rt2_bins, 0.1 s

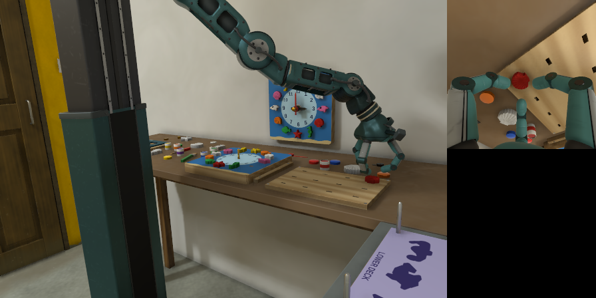R 581 204 41, 0 0 -100, -100 -9 0, 42, tips 0 -29 137, 25 14 136, -26 15 137. Base. Camera 524 -734 325, -36 90 -22, 93 36 -6

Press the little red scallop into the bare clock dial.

0 128 128 128 128 128 128 182 128 128 128 128 128 128 128 128 128 128 128 128
